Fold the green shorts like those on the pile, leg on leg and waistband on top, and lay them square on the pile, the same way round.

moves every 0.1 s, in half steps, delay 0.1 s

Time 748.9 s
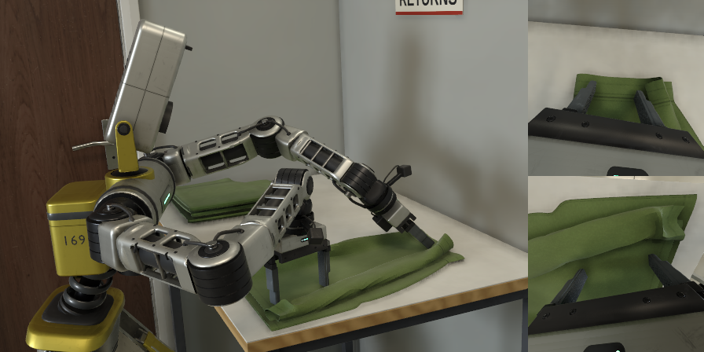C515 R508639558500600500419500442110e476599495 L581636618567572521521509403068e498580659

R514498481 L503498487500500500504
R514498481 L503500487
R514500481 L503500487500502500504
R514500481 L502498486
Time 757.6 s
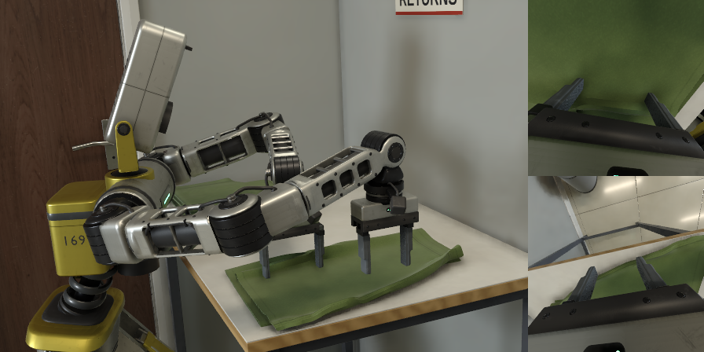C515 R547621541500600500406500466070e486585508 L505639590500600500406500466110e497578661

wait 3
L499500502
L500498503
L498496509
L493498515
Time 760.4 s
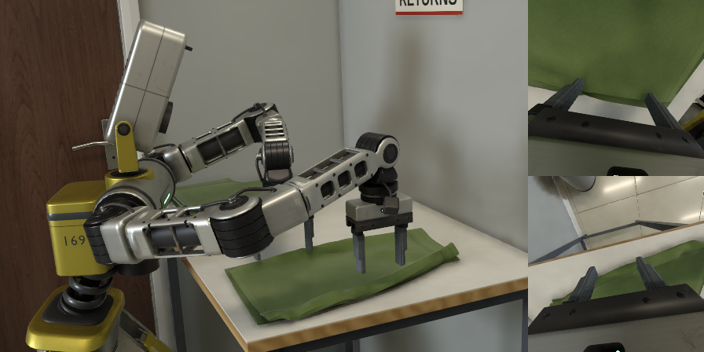C515 R545622545500600500405500468070e486585508 L501633601500600500406500466104e494573672

R488506524500502500500 L516486509
R488506524500502500500 L524488512500504500494
R488508524502502501500 L529490515
R489508522502502501500 L535490517500502500493
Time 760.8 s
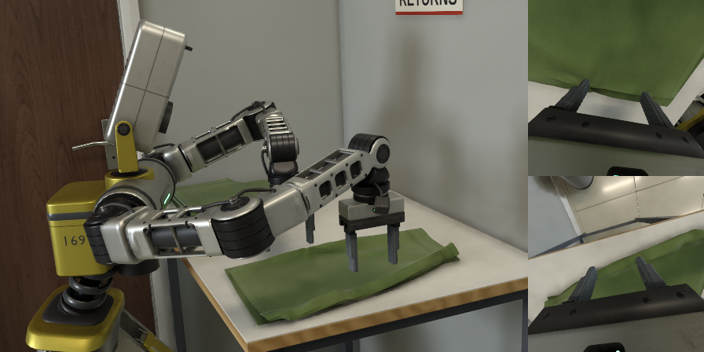C515 R542623551500600500405500469070e486586508 L505630603500600500405500468091e493573674

R492506522500502500500 L541490520500504500500
R492504522500502500500 L543492521500504500493
R490506521500502500500 L543494521
R491506516500502500500 L543496521500502500494
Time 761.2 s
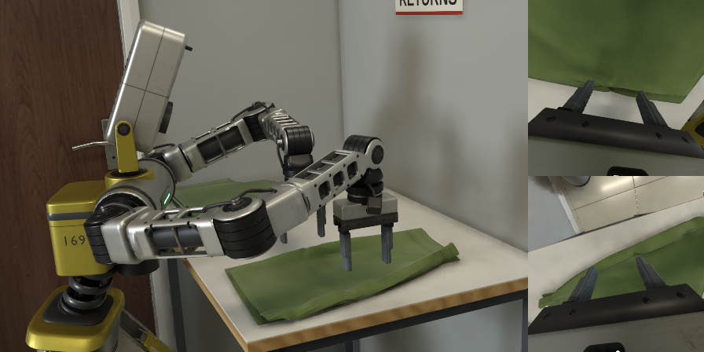C515 R540625556500600500404500471070e487587510 L514627608500600500404500470077e493574677

R494504513 L540498521
R495502509 L537500519501502498500
L522500511
R499500502
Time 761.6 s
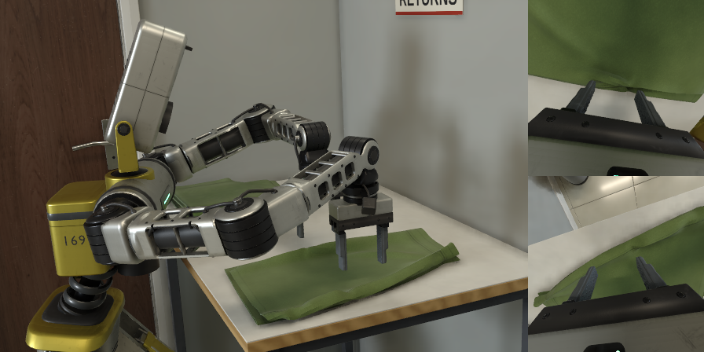C515 R538626558500600500404500472070e487587510 L522627612500600500404500472071e493575678

L500500500500500500500
hold
R500502500 L501502498
R499514507504502501500 L502512494496500499500
R498526514509502502500 L505524488491500498500
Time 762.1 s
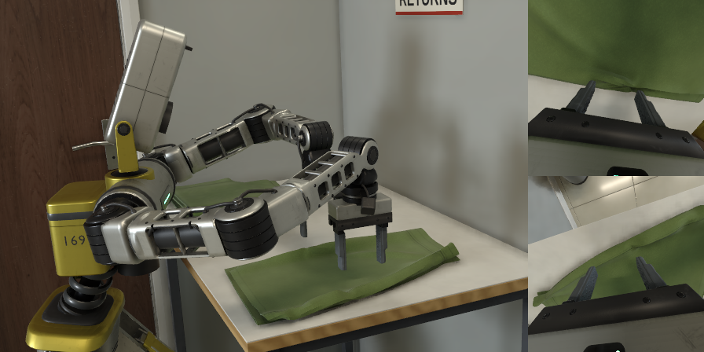C515 R538626559500600500404500471070e487587510 L523627612500600500404500472071e493575678

R497532519509500502500 L505530485491500498500
R494534519509500502500 L506532484491500498500
R494532519509500502500 L505530485490500496500
R497530516509500502500 L505528488491500498500
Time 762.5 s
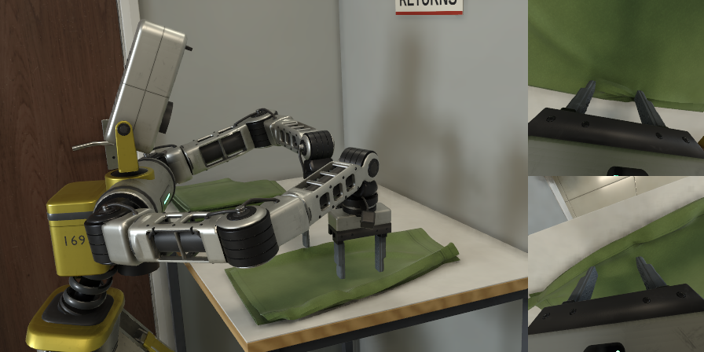C515 R537633563498600507404500472070e488592509 L524634609502600493404500472071e495580679

R498526511 L502522491
R500520503 L501518496
R500514500 L500516500e500500500
R500512500 L500514503
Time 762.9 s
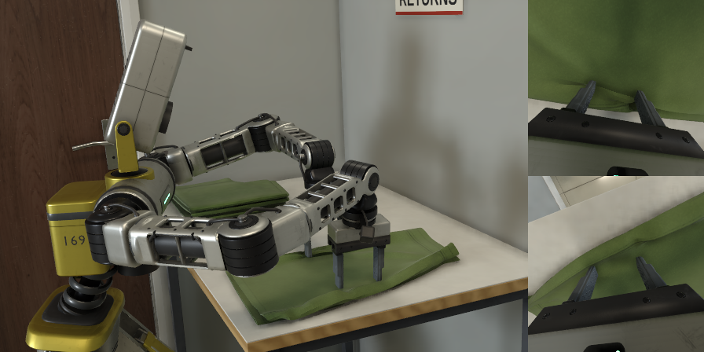C515 R537638564498599510404500472070e488594509 L524637607503599490404500472071e495582679

R500508500 L500508503500500500497
L500510503500500500496
R500502500
L500508503501500498503
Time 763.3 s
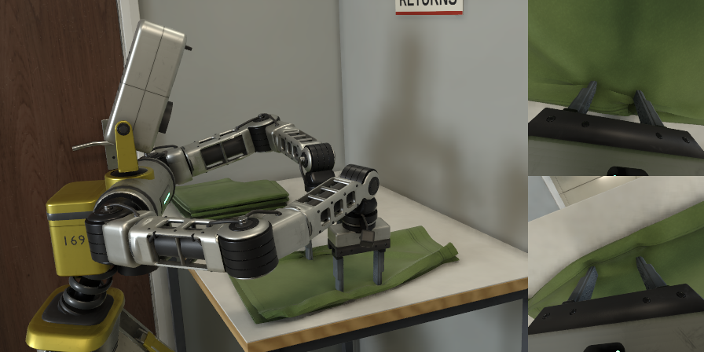C515 R537639565497599510404500472070e488595509 L524639607502599489404499472067e495582679

hold
R501502498 L500506503
hold
hold
R500504500500500500495 L500506503503502500496
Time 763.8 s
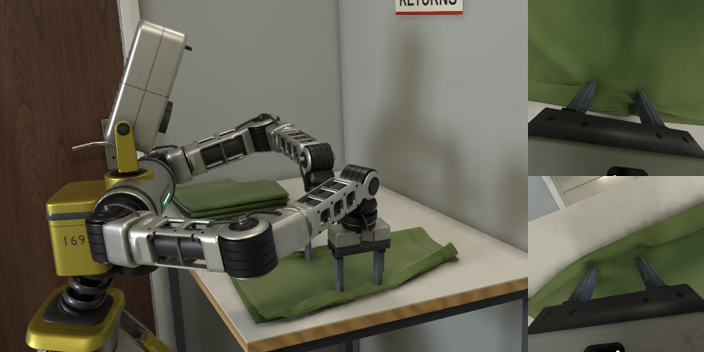C515 R537639564497599510404500472070e487595509 L524639607503599489404500472070e495582679

R500504500500500500490 L500506503503502500490
hold
R501504498500500500496 L500506503500500500496
hold
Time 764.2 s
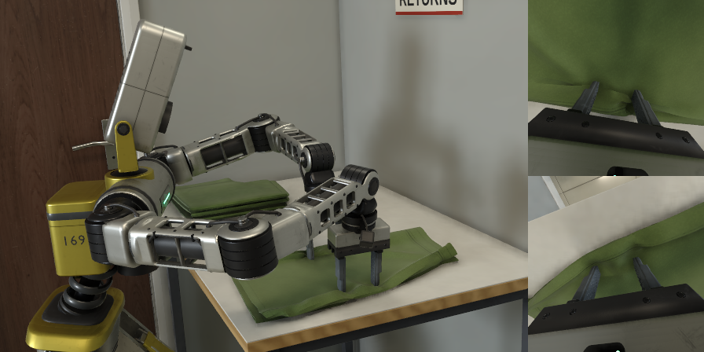C515 R537640564497599510404500472056e487595509 L524639607503599490404500472056e495582679

hold
R501504498500500500495 L502506501501500498495
hold
hold
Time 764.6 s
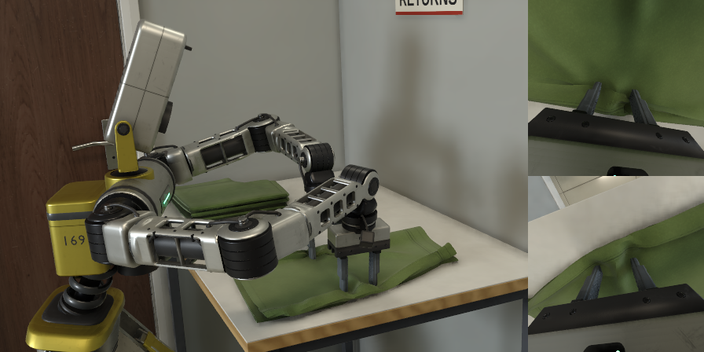C515 R537640564498599510404500472051e487595509 L524639607503599489404500472052e495582679

R502504501500500500495 L500506503502500501495
hold
hold
R501504498500500500495 L502506501501500498495
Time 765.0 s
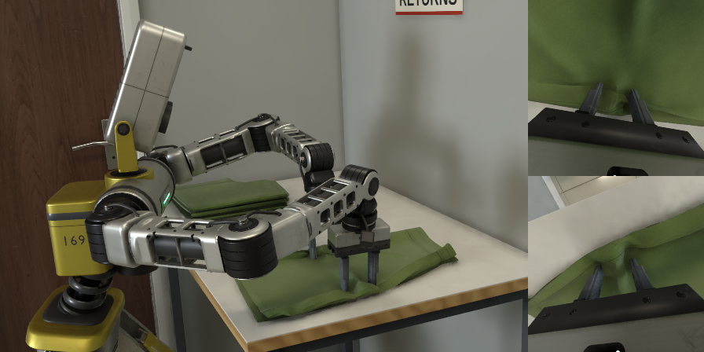C515 R537640564498599510404500472047e487595509 L524639607503599489404500472047e495582679

hold
hold
R500504500500500500495 L500506503502502501494
hold
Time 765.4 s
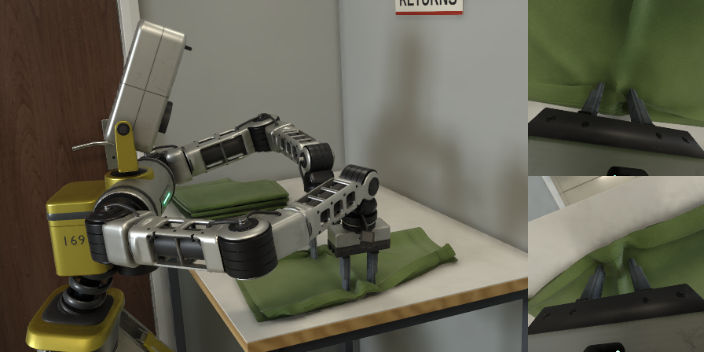C515 R537640564498599510404500472042e487595509 L524639607503599490404500472042e495582679

hold
R501504498500498500495 L502506501501500498495
hold
hold
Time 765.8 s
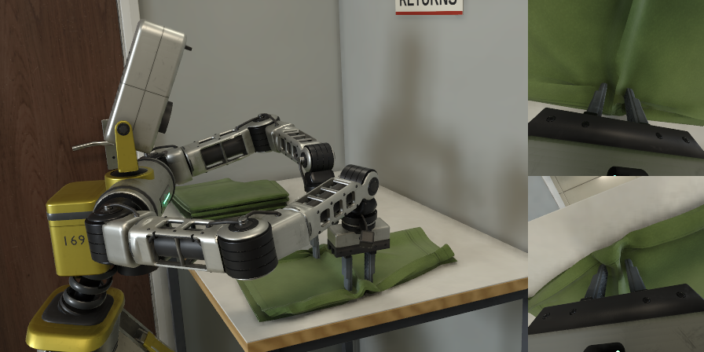C515 R537639565498599510404501472032e487595509 L524639607503599490404500472032e495582679

R501504498499500502495 L500506503500500500495
hold
L500506503502500501500
hold
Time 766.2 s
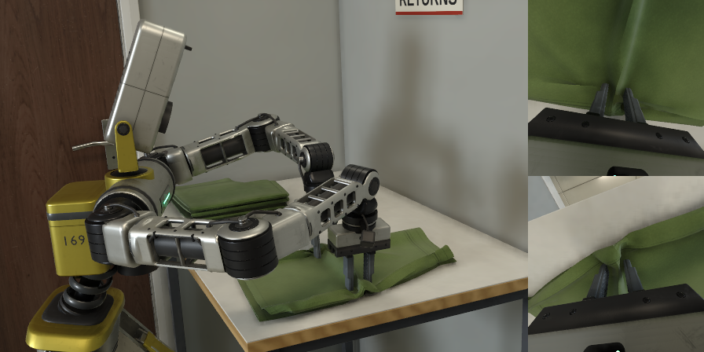C515 R537639564497599510404500472028e488595509 L524639607503599489404500472028e495582679

R500504500500500500495 L500508503502500501495
hold
hold
hold
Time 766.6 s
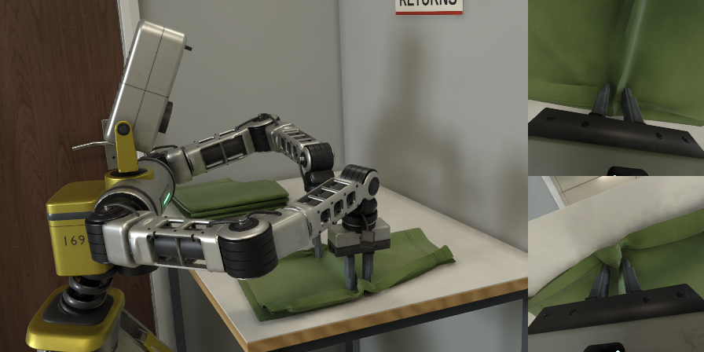C515 R537639564497599510404500472023e488595509 L524639607503599490404500472023e495582679

R501506498500500500495 L500506503502500501494
hold
hold
hold
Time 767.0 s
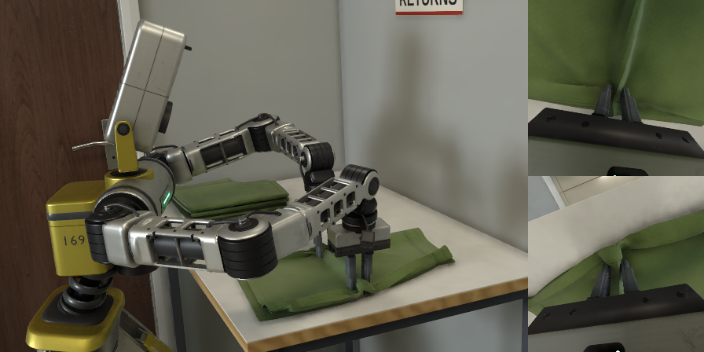C515 R537639564497599510404500472019e487595509 L525639607503599490404500472019e495582679

R500506500500500500490 L499508502500500500491
R500506500500500500490 L499508502500500500491
R500508500499500502495 L500510503502500501494
R500508500499500502495 L500508503502500501494
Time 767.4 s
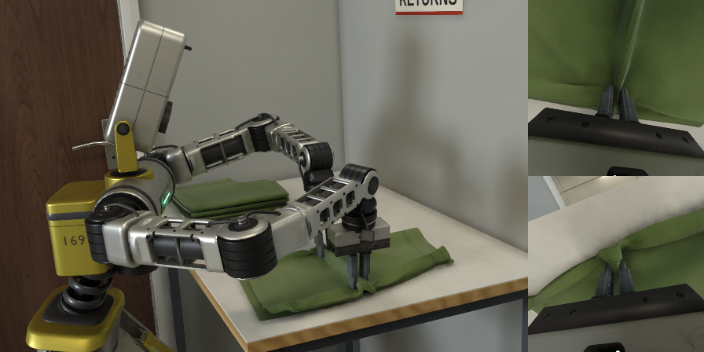C515 R537639564498599510404501472009e487595508 L524638607504599489404500472012e495582679

L500508503502500501495
L500508503502500501495
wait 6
R501502498 L500502503
R501494498 L500494503
R500486500 L500486503
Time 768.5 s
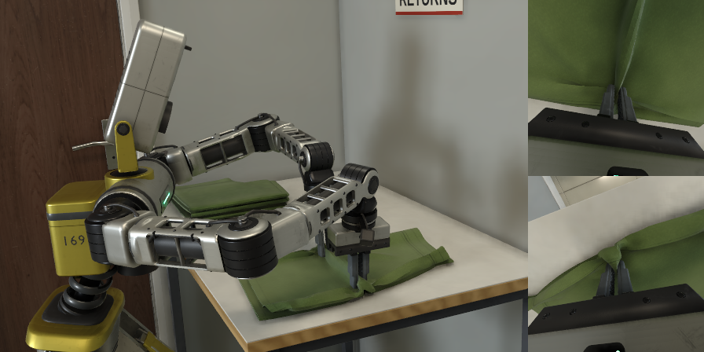C515 R537639564498599510404500472008e487595509 L524638607503599490404500472009e495582679

R500478500 L499478502
R500470500 L500472500
R500464500 L500468500
R500460500 L500462500
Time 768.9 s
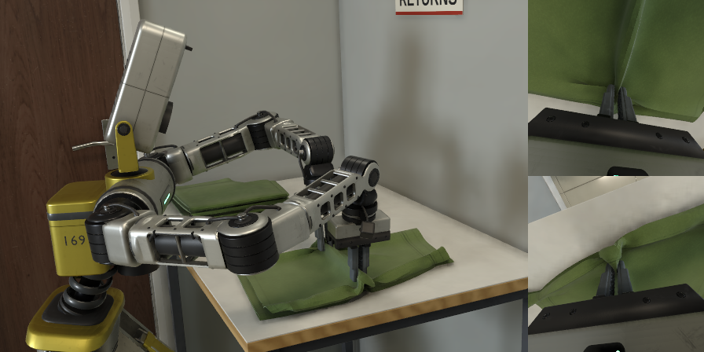C515 R537634564497599510404500472007e488593509 L524634607503599490404500472009e494580679

R500460500 L500460500
R500458500 L500460500
R500460500 L500458500
R501462498 L500460500
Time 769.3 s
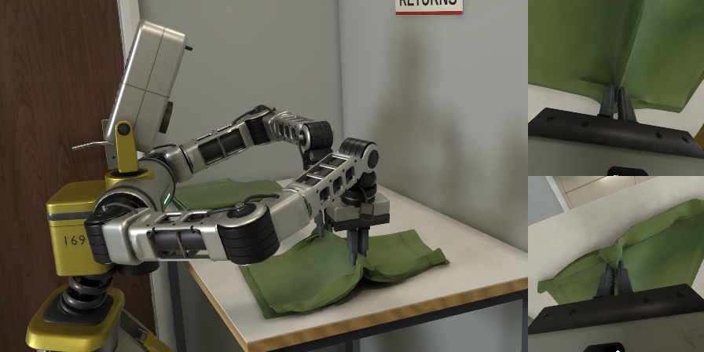C515 R537624565497599510404500472007e488588511 L525625607503599490404500472008e493575678

R500464500 L500464500
R500468500 L500468500
R500472500 L499474502
R500480500 L499480502
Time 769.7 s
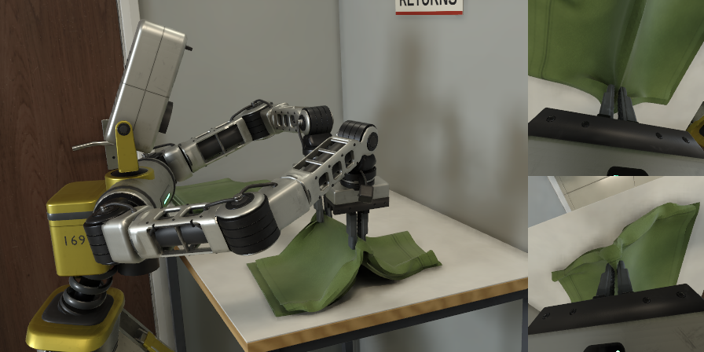C515 R537618565497599510404500472007e488585512 L524618607503599490404500472008e493573677

R500486500 L500486500
hold
L500498500
hold
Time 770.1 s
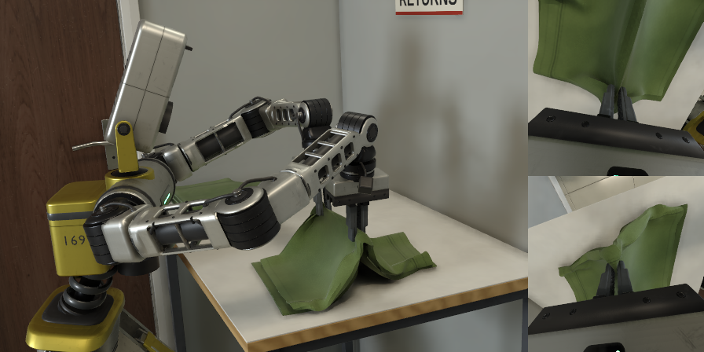C515 R537615565497599510404500472007e488583513 L524615607503599490404500472009e492571677

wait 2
R501496498e497492497 L500498500
R501488498e498482499 L500490500e497484500
R500478500e498474499 L499478502e497474500
R500468500e500468500 L499466502e500466500
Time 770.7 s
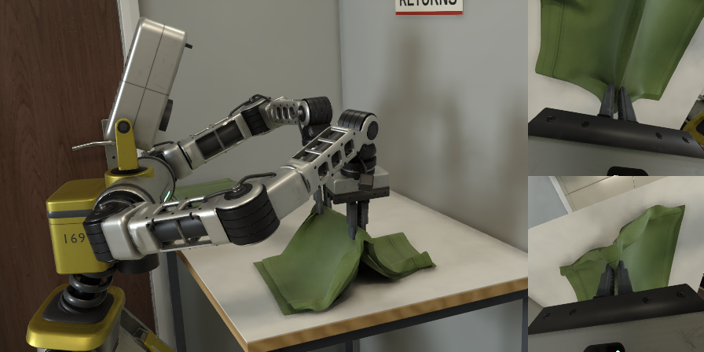C515 R537613564497599510404500472007e488582513 L524613607503599490404500472009e492570677

R500456500e500458500 L500456500e500458500
R500448500e500452500 L500450500e498454499
R498448499e499452502 L499448502e498454499
R500454500e500458500 L499454502e498456499
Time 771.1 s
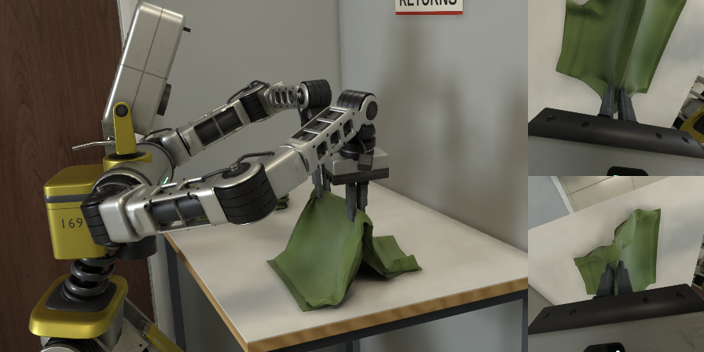C515 R537603564497599510404500472007e488573513 L524603607503599490404500472009e492561677

R500458500e500460500 L500458500e500458500
R500460500e500458500 L502460501e500458500
R500458500e500458500 L500458500e500458500
R500456500e500458500 L500456500e500458500
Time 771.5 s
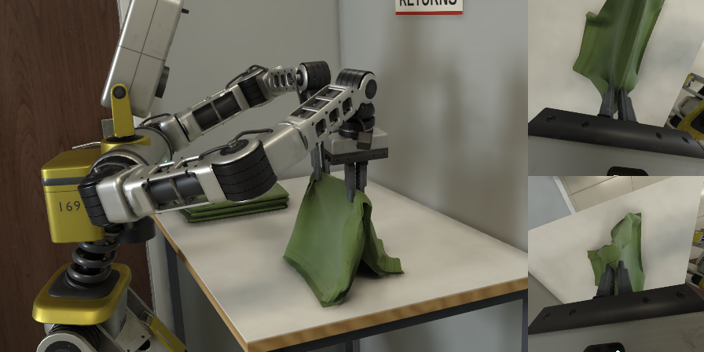C515 R537594565497599510404500472007e488564513 L524594607503599490404500472009e492552677

R500456500e500456500 L500456500e500458500
R500456500e498456499 L500456500e500458500
R500456500e500456500 L500456500e500456500
R498456499e498458499 L499458502e500456500
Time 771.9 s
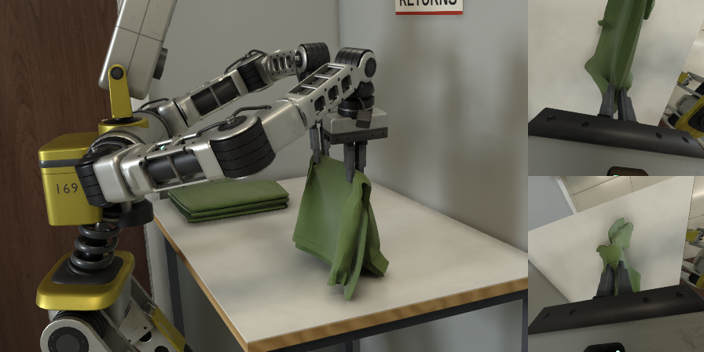C515 R537584565497599510404500472007e488554513 L525584607503599490404500472009e492543677

R498460499e498460499 L499460502e500458500
R501460498e500460500 L500460500e500460500
R501458498e500458500 L500458500e500458500
R500456500e500456500 L500458500e500456500
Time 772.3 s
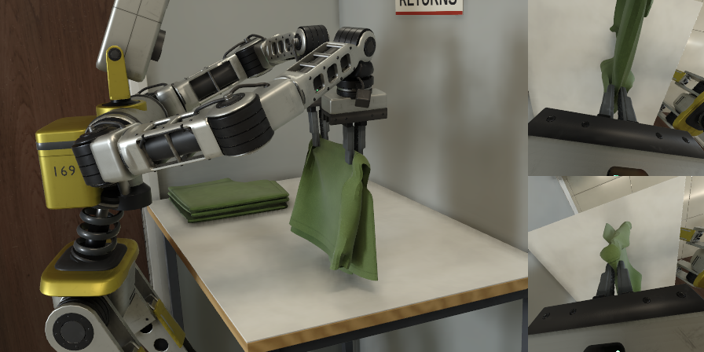C515 R537575564497599510404500472007e488545513 L525575607503599490404500472009e492534677

R500456500e500456500 L499456502e500456500
R500460500e498458499 L499460502e500458500
R500468500e500464497 L500468500e502464501
R500478500e500474497 L500478500e502472501
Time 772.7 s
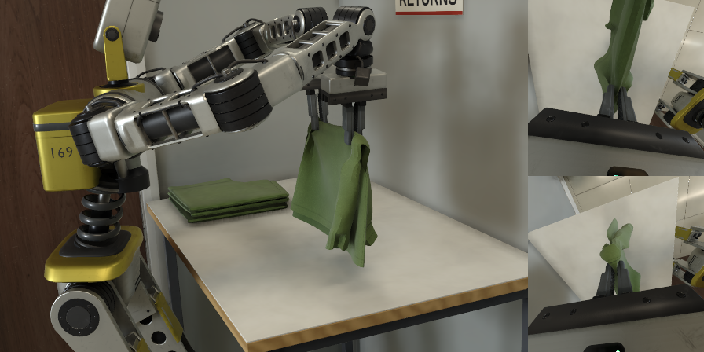C515 R537566565497599510404500472007e488534513 L525566607503599490404500472009e492522677

hold
hold
hold
hold
